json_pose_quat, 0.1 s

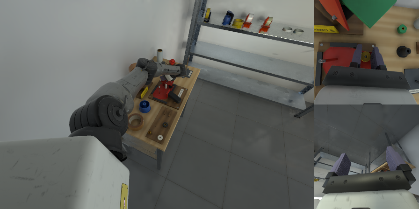R 596 -165 423, 7 10 -99, -98 -16 -8, 94. L 267 823 104, -59 45 -67, 60 80 0, 26. Base. Head 86 54. Camera 165 73 792, 4 58 -81, 100 -7 0
{"right": {"position": [0.596, -0.165, 0.423], "rotation": [0.058, -0.762, 0.645, 0.005], "gripper": 0.094}, "left": {"position": [0.267, 0.823, 0.104], "rotation": [0.385, -0.291, -0.866, -0.129], "gripper": 0.026}, "base": [0.000, 0.000, 0.000], "head": [1.500, 0.949]}

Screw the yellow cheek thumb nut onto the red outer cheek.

{"left": {"position": [0.267, 0.825, 0.103], "rotation": [0.358, -0.431, -0.806, -0.193], "gripper": 0.000}}
